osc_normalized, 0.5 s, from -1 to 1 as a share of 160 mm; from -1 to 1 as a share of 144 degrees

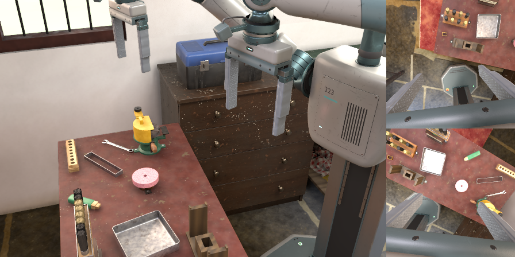R 603 -392 535, -1 2 -100, -3 -100 -2, 128. L 572 54 545, 0 0 -100, 0 -100 0, 128. Base. Camera 1123 571 972, -51 -68 -52, -79 61 -1

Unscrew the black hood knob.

[0.049, -0.033, -0.334, 0.025, 0.019, -0.054, -1.00, 0.000, 0.000, 0.000, 0.000, 0.000, 0.000, -1.00, 0.000, 0.000, 0.000]
